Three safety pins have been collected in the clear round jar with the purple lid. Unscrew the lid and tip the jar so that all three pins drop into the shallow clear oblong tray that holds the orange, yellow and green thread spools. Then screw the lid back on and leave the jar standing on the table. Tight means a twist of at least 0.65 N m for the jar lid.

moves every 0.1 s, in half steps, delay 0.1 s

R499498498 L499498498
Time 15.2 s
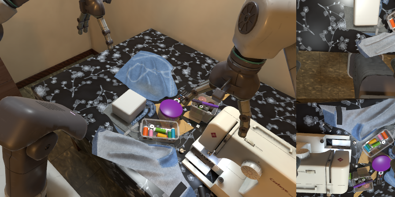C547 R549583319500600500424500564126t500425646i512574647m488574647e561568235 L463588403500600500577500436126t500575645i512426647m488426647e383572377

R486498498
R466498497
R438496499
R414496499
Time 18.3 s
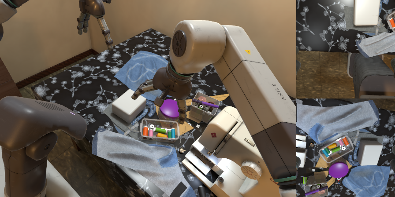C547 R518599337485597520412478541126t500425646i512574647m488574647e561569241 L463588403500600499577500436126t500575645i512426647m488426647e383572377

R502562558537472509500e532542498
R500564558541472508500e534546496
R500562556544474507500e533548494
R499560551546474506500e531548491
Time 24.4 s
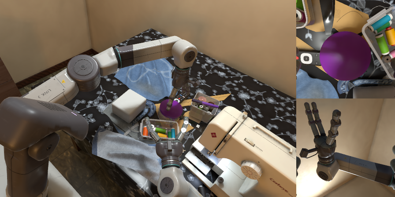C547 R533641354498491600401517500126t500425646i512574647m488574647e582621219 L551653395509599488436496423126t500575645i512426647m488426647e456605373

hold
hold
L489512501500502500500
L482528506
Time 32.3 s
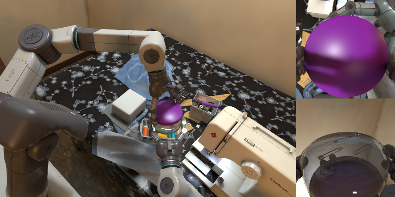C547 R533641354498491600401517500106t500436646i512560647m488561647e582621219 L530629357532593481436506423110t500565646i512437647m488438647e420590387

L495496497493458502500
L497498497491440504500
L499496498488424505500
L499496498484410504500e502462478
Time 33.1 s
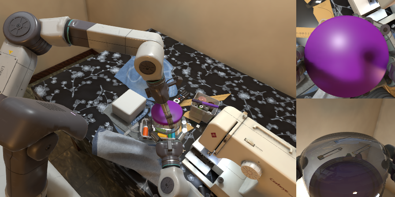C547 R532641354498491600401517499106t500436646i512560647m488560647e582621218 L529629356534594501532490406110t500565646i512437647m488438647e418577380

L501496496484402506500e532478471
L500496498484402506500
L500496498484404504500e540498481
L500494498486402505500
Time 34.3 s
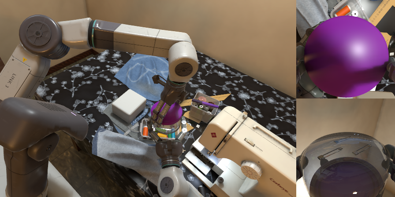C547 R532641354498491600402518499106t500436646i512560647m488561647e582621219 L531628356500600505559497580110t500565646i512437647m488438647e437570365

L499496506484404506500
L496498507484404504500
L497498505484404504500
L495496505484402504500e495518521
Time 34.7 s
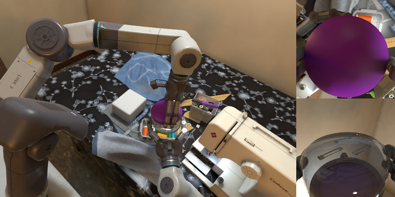C547 R532641354498491600402517499106t500437646i512560647m488561647e582621219 L532628357496600491493509599110t500565646i512437647m488438647e439573367

L493496504484402506500
L492498506484406506500
L493498504486410505500
L493496502489424503500
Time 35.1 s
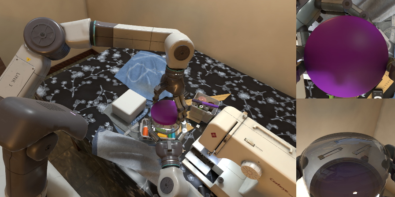C547 R532641354498491600401517499106t500437646i512560647m488561647e582621219 L531628357503598478429517569110t500565646i512437647m488438647e435574371

L493492502489442503500
L494490500491456502500
L494492500496476501500
hold
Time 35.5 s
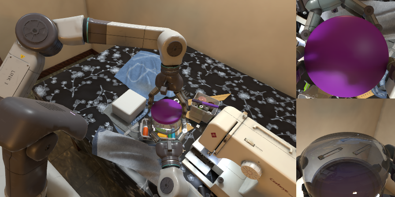C547 R533641354498491600401517500106t500436646i512560647m488561647e582621219 L531627358510596474408519535110t500565646i512437647m488438647e430573372

hold
hold
L494484500
R496496501500500502500 L491468502
R492496506501500513500 L489450501
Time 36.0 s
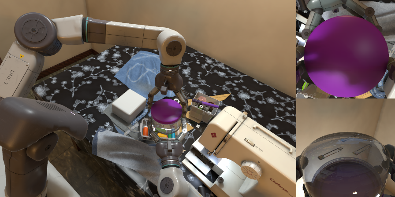C547 R533641354499491600401517500106t500436646i512560647m488561647e582621219 L530626358510596474408519534110t500565646i512437647m488438647e429572372

R488498514499498527500 L485438500
R487502519497496545500 L485434502e501498496
R486502523496496557500 L487438503e506504500
R485508527496496565500 L489448503e509502498
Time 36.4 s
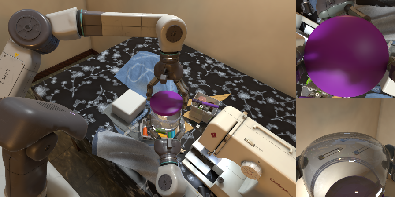C547 R531641357499492600400497498106t500436646i512560647m488561647e583623222 L528615358510596475408519534110t500565646i512437647m488438647e428570371

R485508527494496571500 L489460501
R484512523492496572500 L492476500
R485514519492498572500e500528525
R487518517492500572500e501528521
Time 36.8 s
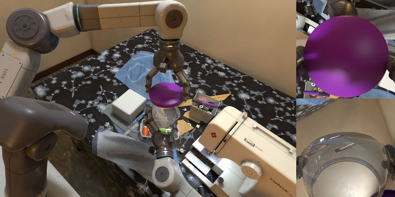C547 R528644362499496600414449497106t500436646i512560647m488561647e583629228 L527606359510596474408519534110t500565646i512437647m488438647e428569370

R490518516490500572500e498532516
R491516512491500570500e498532510
R492516508492502572500e496534507
R493516504492502570500e495534505
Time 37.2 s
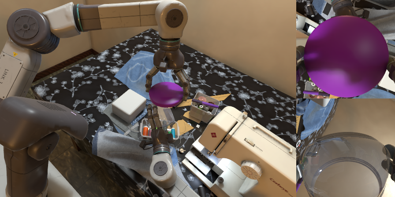C547 R526649366499502600453412502106t500436646i512560647m488561647e582635232 L527606359510596474408519534110t500565646i512437647m488438647e428569370

R495514503492504570500
R496514501492504572500
R496510501494506573500
R498506500494508573500e491534496
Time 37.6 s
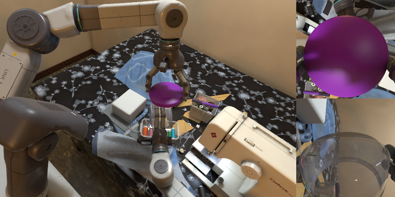C547 R526653367499508600505400508106t500436646i512560647m488561647e581642231 L527606359510596474408519534110t500565646i512437647m488438647e428569370

R498504500496508571500
R498500500499508570500e489536495
R498502500498508572500
R498496500499506568500
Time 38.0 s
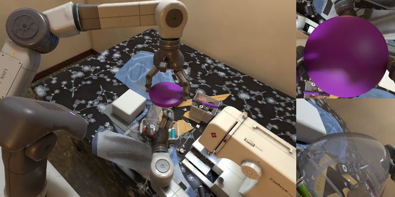C547 R526654367499511599556418509106t500436646i512560647m488561647e579650230 L527606359510596474408519534110t500565646i512437647m488438647e428569370

R498496500501506562500e489536495
R497496497502506550500
R496498499501504537500
R498496500499502520500
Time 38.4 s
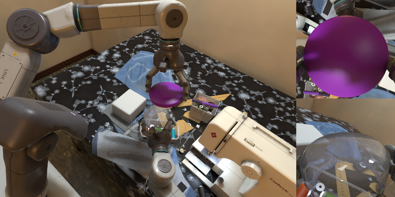C547 R526654367499510599587452506106t500436646i512560647m488561647e576657229 L527607359510596474408519534110t500565646i512437647m488438647e428569370

hold
hold
hold
hold
hold
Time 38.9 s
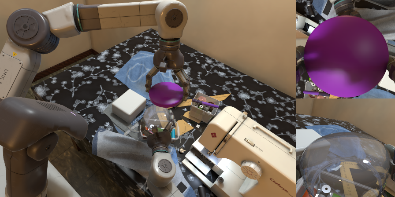C547 R526654367499511599591460505106t500436646i512560647m488561647e576659228 L527606359510596474408519534110t500565646i512437647m488438647e428569370

L496498499
Rt500524502i500480501
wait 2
R496496499501498482500
R496496499501496463500
R498496500502494445500e513468507
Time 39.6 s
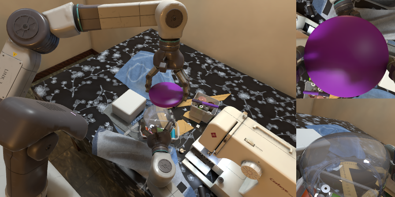C547 R526654367499511599589455506106t500436646i512560647m488561647e576658229 L527607359510596474408519534110t500565646i512437647m488438647e428569370

R498498500502492428500
R498496500500492418500
R498494500501492414500e515452512
R498488500504492412500
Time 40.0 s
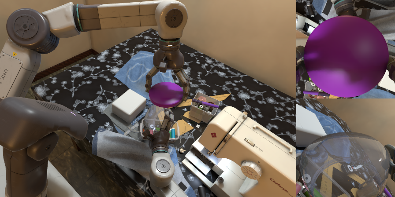C547 R526654367499510599556418509106t500436646i512560647m488561647e579651230 L527607359510596474408519534110t500565646i512437647m488438647e428569370

R500486498507492409500
R500482498508492411500e508456508
R501476496508494411500e509452506
R500472492511496410500e508454502
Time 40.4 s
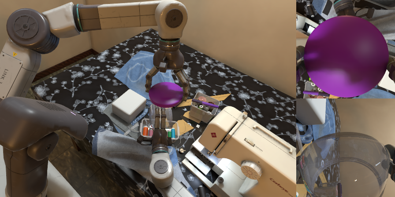C547 R526652367499506600494400506106t500436646i512560647m488561647e581641232 L527607359510596474408519534110t500565646i512437647m488438647e428569370

R502474486510498412500e507460496
R506472483510500412500e504462491
R509472480511500414500e503464486 L498500500
R510472476510502412500e503462480 L500508498
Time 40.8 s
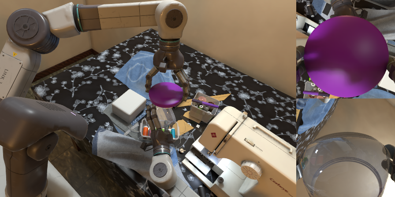C547 R527647364499499600433426499106t500436646i512560647m488561647e582632231 L527607359510596474408519534110t500565646i512437647m488438647e428569370

R511478472508504411500e503466474 L500524498
R514480470507504417500e499470471 L503534497
R512486468506504421500e498476468 L505546497
R511490472504504435500e497482472 L507552498
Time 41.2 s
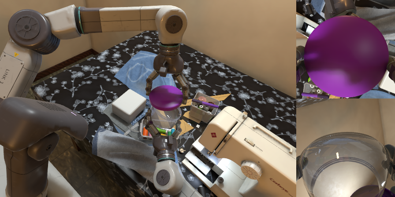C547 R530642358499493600402481498106t500436646i512560647m488561647e583624225 L528612359510596474408519534110t500565646i512437647m488438647e428570371

R509492480504504453500e497488481 L507550498
R503496488502502478500 L505540497
R499496496500502492500 L503530497
L500516498
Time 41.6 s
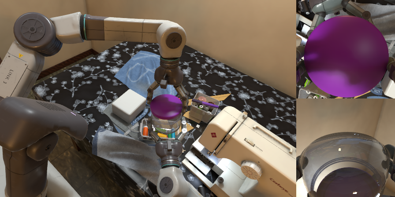C547 R533641354499491600401517500106t500436646i512560647m488561647e582621219 L530622358510596474408519534110t500565646i512437647m488438647e429573373

R496496501500500500500
hold
hold
R498496500 L496496499
hold
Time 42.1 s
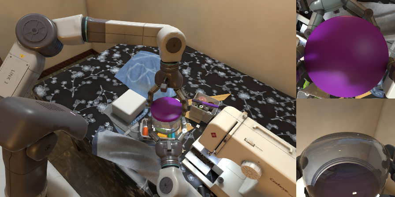C547 R532641354499491600402517501106t500436646i512560647m488561647e582621219 L530625358510596474408519534110t500565646i512437647m488438647e429574373

L498500500
L498508500
L499514498498500500500
L499514498
L499510498
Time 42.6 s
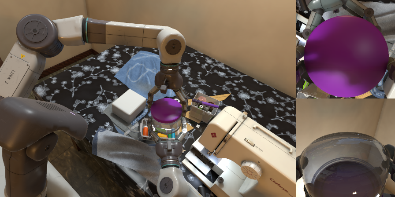C547 R533641354499491600401517501106t500436646i512560647m488561647e582621219 L530627358510596474408519534110t500565646i512437647m488438647e429575374

L498508500
L498506500502504500500
L498504500504514501500
L499504498506528501500
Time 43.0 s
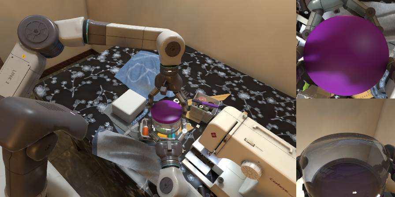C547 R533641354499491600401517500106t500436646i512560647m488561647e582621219 L531628358511596473408520535110t500565646i512437647m488438647e430575375

L499504498508544500500t500475502i500525502
L499504498513560499500
L497504495515574498500
L498500493516584496500
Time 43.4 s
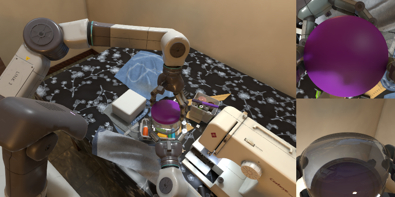C547 R532641354499491600401517501106t500437646i512560647m488561647e582621220 L531628358504597476423518562110t500565646i512437647m488438647e434577374

L498500493517590496500
L498500493517592496500e529504483
L495500495517592496500
L495500495517594496500
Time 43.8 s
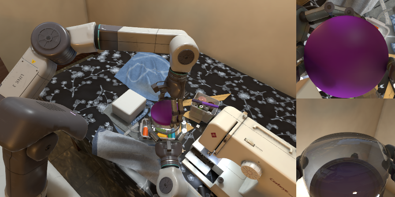C547 R532641354499491600402517501106t500437646i512560647m488561647e582621219 L532629357496599488475511596110t500565646i512437647m488438647e439578371

L493498494517594496500
L493500496516592496500e499496498
L493500496516590494500
L490500498518590494500
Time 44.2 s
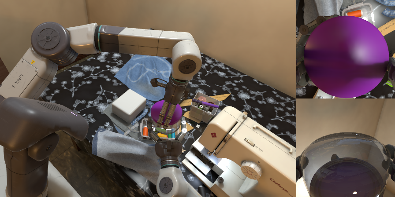C547 R532641354499491600402518501106t500437646i512560647m488561647e582621220 L531629356497600503543499590110t500565646i512437647m488438647e440577369

L490500498517592496500
L492500500516592496500
L492500500516592494500
L489500501516592494500e469508523
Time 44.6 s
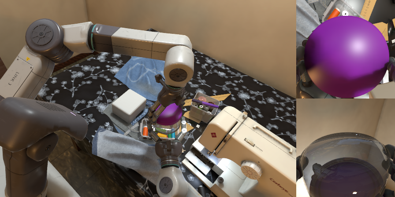C547 R532641354499491600402518501106t500437646i512560647m488561647e582621220 L531629355507599513589488544110t500565646i512437647m488438647e436576372

L489500501518594494500
L491500502518594494500
L491500504516592494500
L491500504516590494500
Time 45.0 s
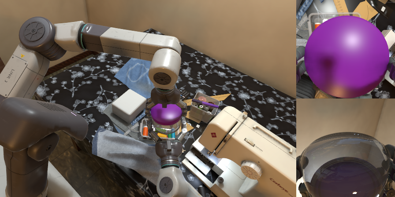C547 R532641354499491600402518501106t500437646i512560647m488561647e582621219 L530629355521596516595483476110t500565646i512438647m488439647e429578377

L493500504516592494500e469532531
L495500505516592494500
L495498505516590494500
L495498505516590496500
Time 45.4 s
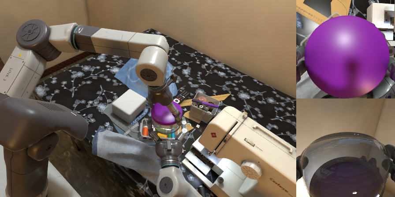C547 R533641354499491600402518501106t500437646i512560647m488561647e582621219 L529629356534594508558486420110t500566646i512438647m488439647e422585384

L497498505516592496500
L497498505514588495500e495542519
L497498503514582495500
L498498501512572495500
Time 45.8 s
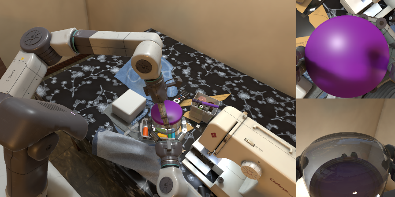C547 R532641354499491600402518501106t500437646i512560647m488561647e582621219 L529629357538592495497496400110t500566646i512438647m488439647e419593389

L498498501509558496500
L498498501507546498500e510514502
Rt500523502i500479502m500476502 L498498500507534498500i500523502m500519501
L498496500505524497500
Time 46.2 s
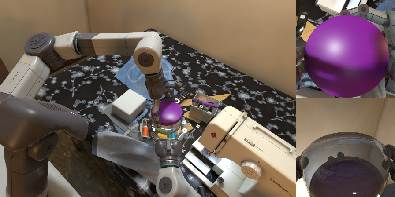C547 R532641354500491600402518502106t500437646i512560647m488561647e582621220 L529630358536592485455503411110t500566646i512438647m488439647e420598390

hold
Rt500524502i500478501
hold
hold
Rt500512502i500489501m500488501 L495496497500502500500
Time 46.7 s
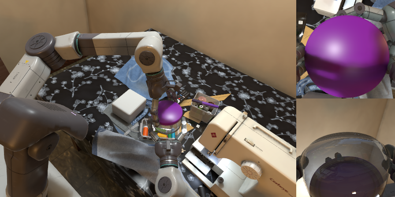C547 R533641354502491600402518503106t500437646i512560647m488561647e582621220 L530629358536592483448505415110t500566646i512438647m488439647e421598390

Rt500499500i500500501m500500499 L494496499500498500500
Ri500501500m500501500 L494494499500496500500
Rt500499500i500501500m500501500 L496494499500498500500
Rt500498500i500501500m500501501 L497496497500500500500
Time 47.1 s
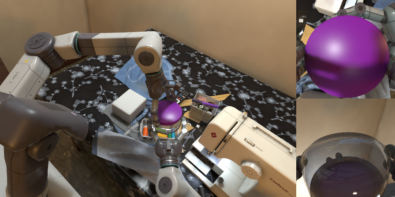C547 R532641354500491600402518502110t500435646i512562647m488563646e582621220 L529629358536592484451504413110t500566646i512438647m488439647e420598390

Rt500497500i500502500m500502501 L498496500
Rt500492500i500508500m500506501 L497496512
Rt500491500i500510500m500509500 L497496528
L498498547500500502500
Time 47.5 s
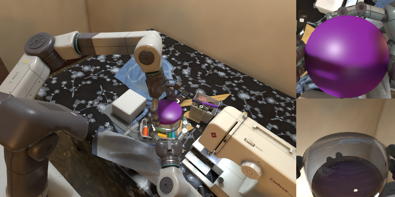C547 R533641354499491600401517501121t500430646i512568647m488568647e582621219 L529629359536592484451504413110t500566646i512438647m488439647e420598390

L501498562501500504500
Ri500501500 L509504579502500507500
L519512587504500509500
L534526587503500511500
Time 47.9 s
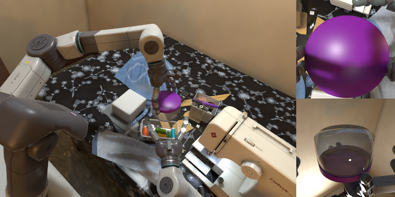C547 R532641354499491600401517501126t500425646i512574647m488574647e582621219 L531630374532593485451503413110t500566646i512438647m488439647e421600391

L547536584505500514500
L552550573505500514500
L552562565505500514500
L540578547505500512500
